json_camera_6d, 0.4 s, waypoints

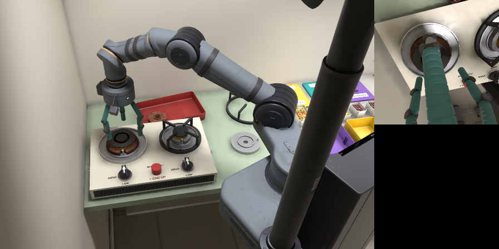R -217 18 1246, -1 74 67, 76 -44 49, 104. Base. Camera 987, 1 -74 -67
{"arm": {"position": [-0.217, 0.018, 1.246], "rotation": [-0.654, -0.510, 0.559, 0.757, -0.435, 0.488], "gripper": 0.104}, "base": [0.000, 0.000, 0.000]}

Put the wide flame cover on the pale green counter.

{"arm": {"position": [-0.230, 0.023, 1.243], "rotation": [-0.654, -0.515, 0.554, 0.756, -0.432, 0.491], "gripper": 0.104}, "base": [0.000, 0.000, 0.001]}
